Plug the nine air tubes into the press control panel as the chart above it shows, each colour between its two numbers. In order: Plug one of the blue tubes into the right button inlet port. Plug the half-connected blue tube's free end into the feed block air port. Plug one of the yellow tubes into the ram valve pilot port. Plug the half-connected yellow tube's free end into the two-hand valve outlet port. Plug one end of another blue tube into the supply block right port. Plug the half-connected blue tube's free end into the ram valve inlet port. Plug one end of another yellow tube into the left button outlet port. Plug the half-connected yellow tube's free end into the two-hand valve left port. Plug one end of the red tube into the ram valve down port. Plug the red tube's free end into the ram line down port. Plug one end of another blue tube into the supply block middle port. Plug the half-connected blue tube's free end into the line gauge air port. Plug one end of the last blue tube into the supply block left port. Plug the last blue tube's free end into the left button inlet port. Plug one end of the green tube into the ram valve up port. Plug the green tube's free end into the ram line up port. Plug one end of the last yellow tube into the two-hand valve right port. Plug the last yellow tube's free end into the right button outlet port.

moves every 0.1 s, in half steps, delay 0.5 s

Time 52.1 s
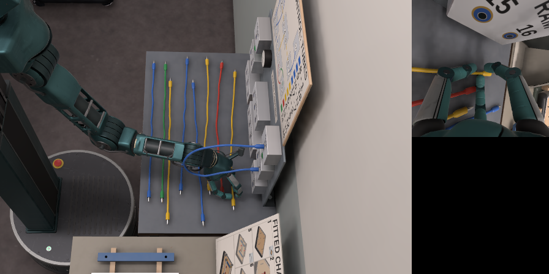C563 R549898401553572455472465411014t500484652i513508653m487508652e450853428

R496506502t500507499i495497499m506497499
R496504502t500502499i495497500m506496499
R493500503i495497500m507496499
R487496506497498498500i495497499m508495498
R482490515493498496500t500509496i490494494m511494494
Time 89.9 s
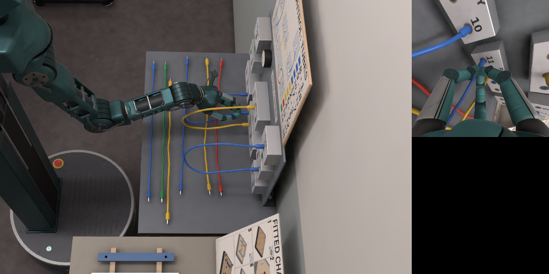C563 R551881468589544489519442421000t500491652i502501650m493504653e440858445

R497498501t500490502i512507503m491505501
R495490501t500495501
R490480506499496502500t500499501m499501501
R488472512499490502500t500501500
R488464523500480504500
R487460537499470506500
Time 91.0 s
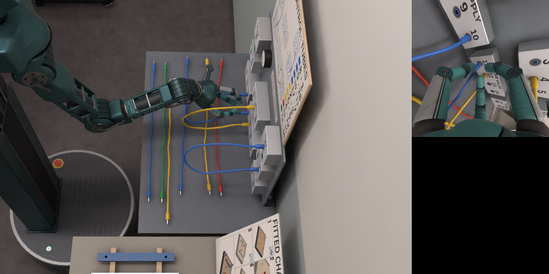C563 R548874472588547499530442424021t500481653i516509652m483510653e440858445

R470528578501450514500
R468534574502450515500
R466538573502450515500
R462540568502450513500
R462540561500450512500
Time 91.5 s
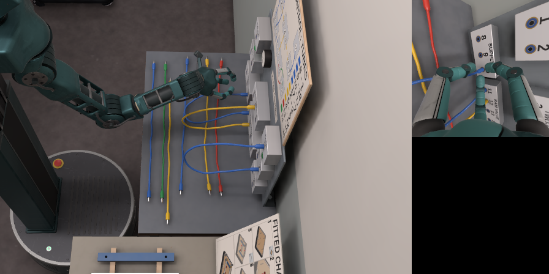C563 R542874494573556539568447449021t500481653i516509652m484509653e451853448

R464538549498456511500
R470534538498462508500
R478526524499474506500
R487516513500484504500
R493508503
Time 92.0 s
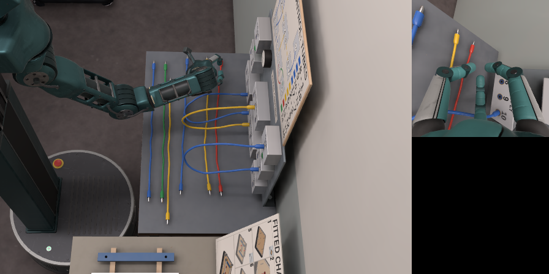C563 R532883512544562565588457482021t500481653i516509652m484509653e459847452

hold
hold
hold
R504508509
R507518516
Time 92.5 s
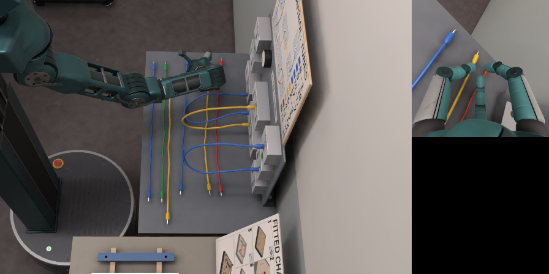C563 R525890520522564574592462506021t500481653i516509652m484509653e467839458

R506526517
R504530516
R503524511
R502516504
R500508500
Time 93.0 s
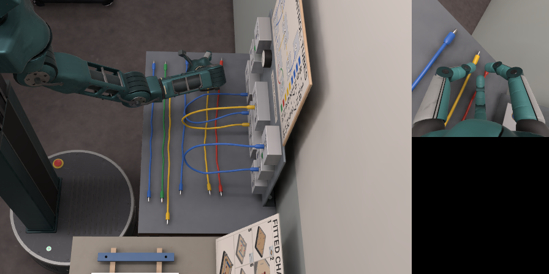C563 R526892522522564573592462506021t500481653i516509652m484509653e468838458

hold
hold
R500502500t500505500i496498500m505497499
R501504498
R501504498t500505500i496498500m505497500
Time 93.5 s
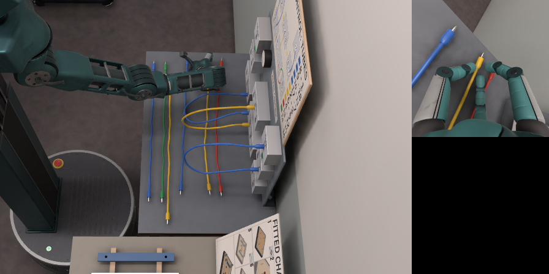C563 R527898524522564573592462506021t500481652i516509652m484509653e472833461

R499502497t500504500i496498500m504498500
R499504497t500504500i496498500m504498500
R499504497t500504500i496498500m505497500
Rt500505500i496498500m505497500
Rt500506500i496498500m506497499
R501500498t500507499i496497500m502499499
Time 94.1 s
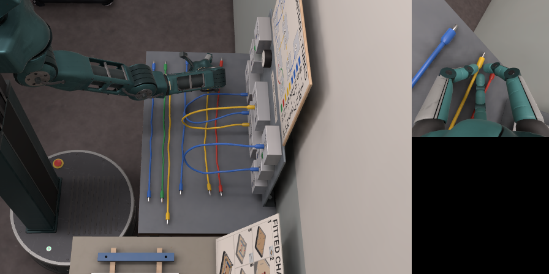C563 R527898524522564573592462506011t500487652i513507652m488507652e472832461

R500496500t500502499i495497500
R500484500500504500500i495497499m502499498
R500472500501508498500i494497499
R500458493501514498500t500517491i484491488m519489488
R500448488500522500500t500529482i471483473m533481473
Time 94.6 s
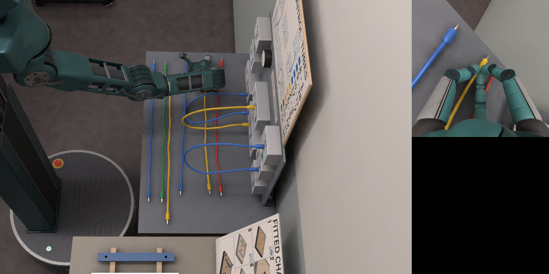C563 R526898524522564574592462506003t500490654i508504653m491505654e472833461

R500440481500532500500t500536474i464479460m541477460
R501432475501538498500i466480462
R503428467503544499500
R505426464503548499500
R509428461501550498500
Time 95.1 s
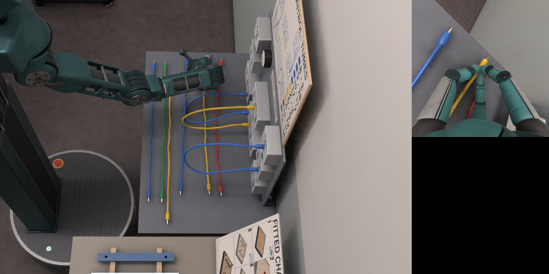C563 R527891522528564571592462498000t500491653i503501652m492505653e464841458

R512430461501552498500
R515434460503552499500
R518438462502552497500
R524446463501552498500
R529454466501552498500
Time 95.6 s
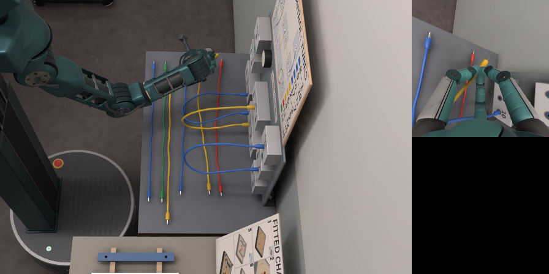C563 R528874515551564557586461467000t500492653i502501651m492505653e454849454

R533464471501546498500
R534476478501538498500
R529486487501528498500
R519494495500518500500
R511498497500508500500
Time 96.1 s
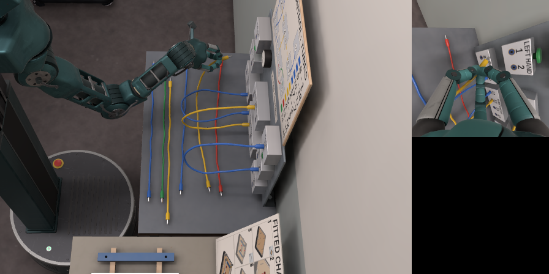C563 R534855502574562524556461427000t500492653i502501651m492505653e452851456

R503498499
hold
hold
hold
hold
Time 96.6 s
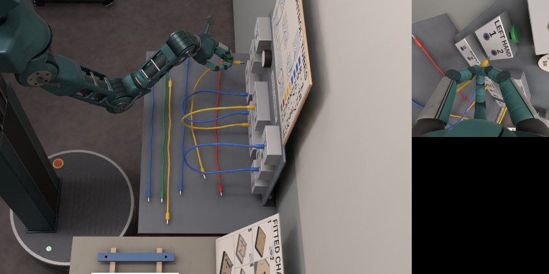C563 R541851498578562503534461415000t500492653i502501651m492505653e454848459

hold
hold
R507500500
R514502499
R519502500
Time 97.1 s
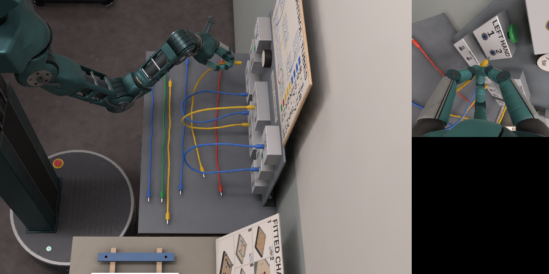C563 R542851498579562503534461414000t500492653i502501651m492505653e455848459

R523500500
R522498502
R518498501
R518500501500502493500
R523500500500502481500
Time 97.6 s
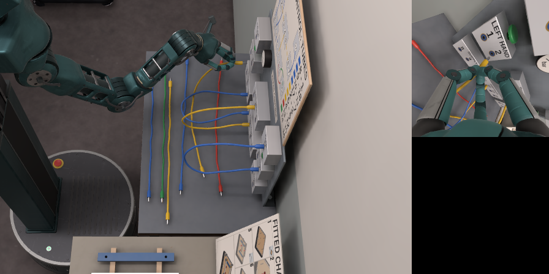C563 R543851497579562503534461414000t500492653i502501651m492505653e456847459

R528500500501500475500
R531502500501500475500
R533500499501500482500i466481464
R533502499501500491500
R530498497
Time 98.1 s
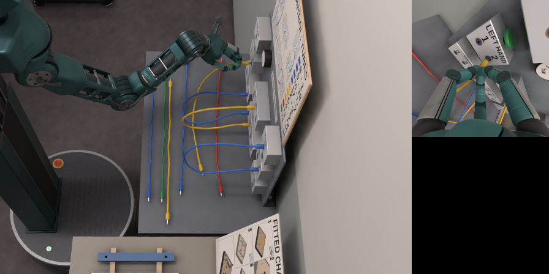C563 R549851498581559502532460414000t500492653i502501651m492505653e457846459

hold
R518498497
R507500497
R498502496
R492500498
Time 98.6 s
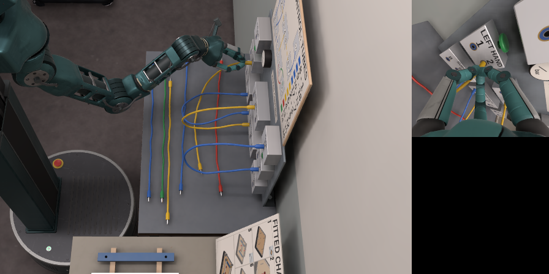C563 R551851498588548503527456414000t500492653i501501650m492505653e454848458

R494500499
hold
Rt500531479i471483472m534480469
Rt500525484i477487480m528484477
Rt500522487i481489484m525486481
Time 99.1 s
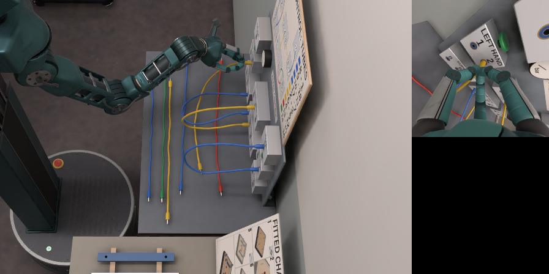C563 R550851498588547503526456414000t500492653i501501651m492505653e452850457

Rt500515491i488493490m517490487
R501500498t500500496i503502497m503498495
R503500499t500490499i513508501m492505499
Rt500489500i514508503m491505500
R497496501t500489501i511506503m491505501
R494490499t500496500m496502501
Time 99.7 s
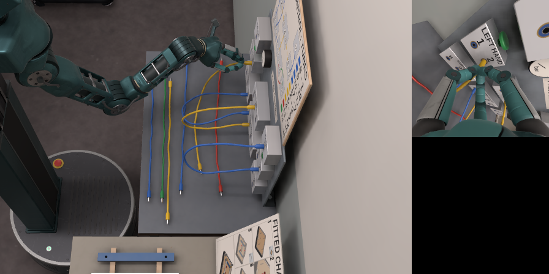C563 R550851498588547503526456414000t500491653i502501651m492505653e452850457

R487478495502504501500
R479464488504508505500t500501500
R471450471509512512500t500501500
R463442448513518517500
R457448423518524520500
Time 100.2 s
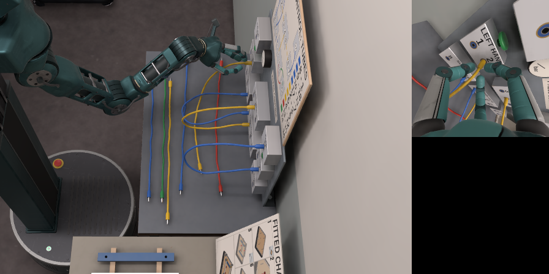C563 R550850498588547503526456414023t500479653i516509652m483510652e452850457

R451460406522528522500
R449480393524528522500
R448500388526526518500
R449518386526524515500
R451532387524522514500
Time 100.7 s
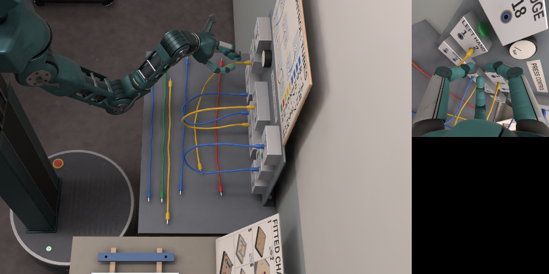C563 R542839489584555497520465408023t500480652i517510652m483510653e454849457

R452544390522520513500
R452552393521520512500
R456560397518520513500
R460570407515520514500
R466584420511520513500
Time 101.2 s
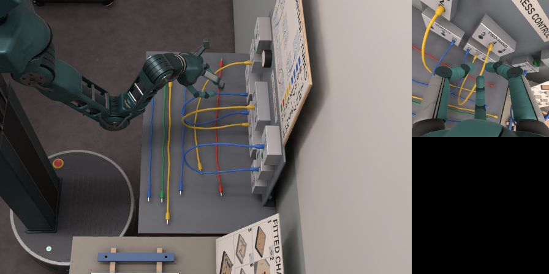C563 R528838460572569494501490401023t500480652i517510652m483510653e453852444

R475594436503520514500
R487604462494522515500
R499608490485522514500
R510600515480520514500
R516586528479516511500
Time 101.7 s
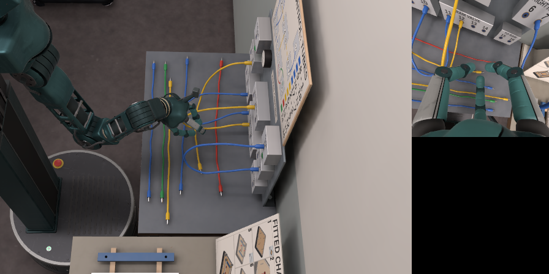C563 R516854433562578495483507402023t500480652i517510652m483510653e436859431

R516558528483510506500
R512534523488506505500
R506516513495502501500
hold
hold
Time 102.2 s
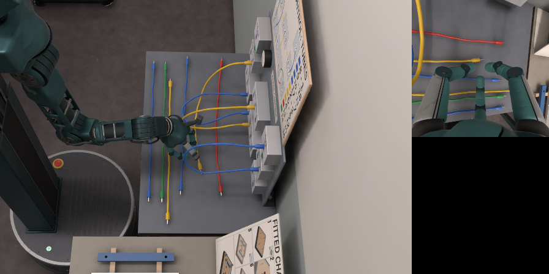C563 R514882427549584477464495407023t500480652i517510652m483510653e422862435

hold
hold
R507506500500502500500
R512512500
R517520499500504500500
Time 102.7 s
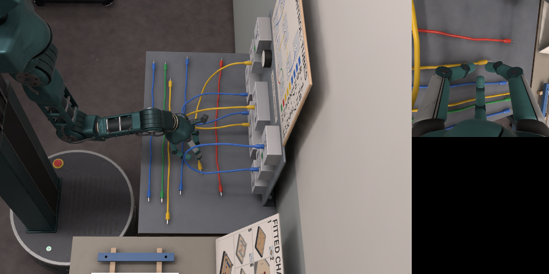C563 R516889431546583468461487409023t500480652i517510652m483510653e421863437

R520526498
R515526498500502500500
R508522498
R503516499
R500512500
hold
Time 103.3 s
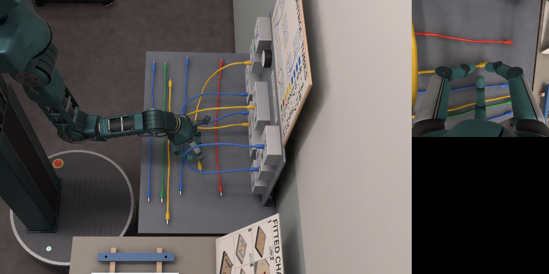C563 R518891430545583468459487410023t500480652i517510652m483510653e423862437

hold
hold
R500502500t500505500i496498500m504497500
R499504502
Rt500505500i496498500m504497500
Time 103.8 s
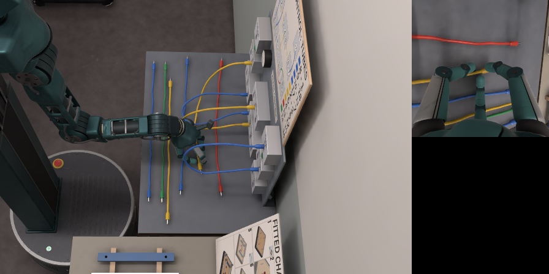C563 R520897430545583467459487410023t500480652i517510652m483510653e423862437

R498504503t500505500i496497500m504497500
Rt500505500i496497500m504498500
R498504503t500505500i495497500m504498500
Rt500505500i498499500m504498500
R497504501t500506500i500500499m505497500
R497502501t500507499m506497499
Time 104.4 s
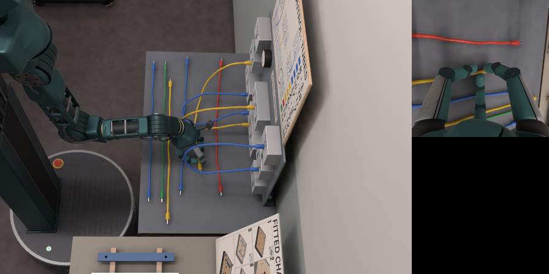C563 R520898430545583467459487410013t500485652i513508653m487507653e423862437

R499498497t500508496i490494495m509495495
R495492481503498499500t500509495i489494496m509495494
R489484463508496498500t500509495i490494496m510494494
R472480446512492500500t500510495m511494493
R456476437512488500500t500511495i492495496m512493493
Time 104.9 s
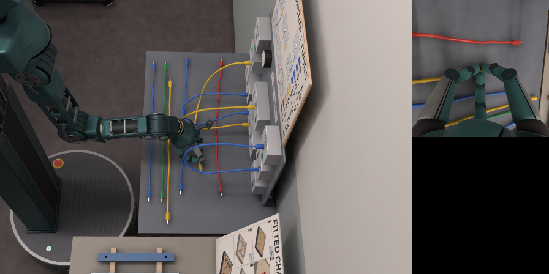C563 R520898431545583467459487410006t500490654i511506653m491505654e422862437

R440470455505486503500t500512494i491495495m513492492
R429464486494486506500i490494493m514492491
R424458529480488509500t500514493i489494493m515491491
R429456565472490511500t500514492i488493492m516491489
R436460585468490511500t500515492m517490489
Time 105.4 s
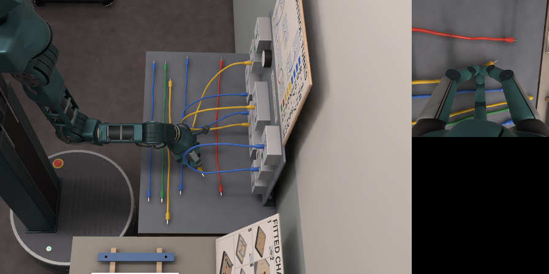C563 R515894422547585475463493407000t500491654i505503651m492505653e420863435

R444466590464488509500t500516491i487492491m518489488
R454474589464488506500t500517491i486492490m519489487
R463484585465486505500t500518490i486492490m520488486
R471498580467482501500i485492489m521488485
R477508575469478498500t500519489i485491489m522487484
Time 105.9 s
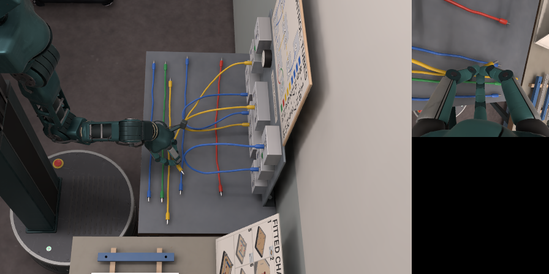C563 R498885425545585471474482405000t500491654i504502651m492505653e411863438

R480510572478476494500t500520488i484491488m523487483
R486502571492474493500t500518490i486492490m521488485
R499484569513472494500
R516464568528472496500t500522487i482490486m525485481
R541448560534472497500t500523486i480489484m527484479
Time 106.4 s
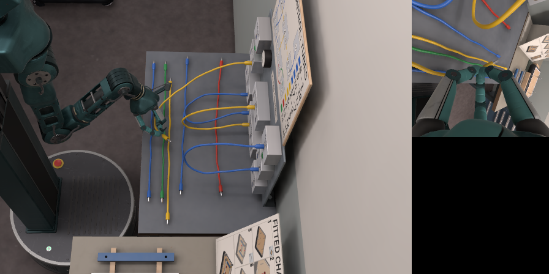C563 R486879449548571449488447416000t500491653i502501650m492505653e407863436

R565438548536472498500t500522487i482490486m525486481
R584436531536472498500t500521487i483490487m524486482
R597440516534472497500t500518489i486492490m521488485
R608446499533474499500
R610450486531478500500
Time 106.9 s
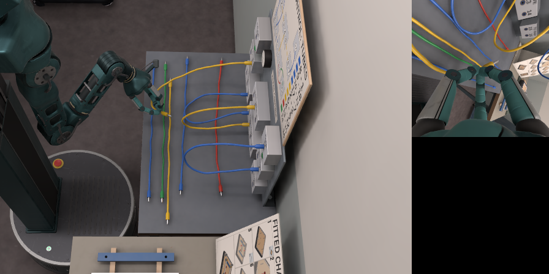C563 R486876467562569463504450414000t500491654i502501650m492505653e409863437

R612458476530482501500
R612466469528484503500
R600474464527488502500
R585482467522492502500
R559490475516494500500
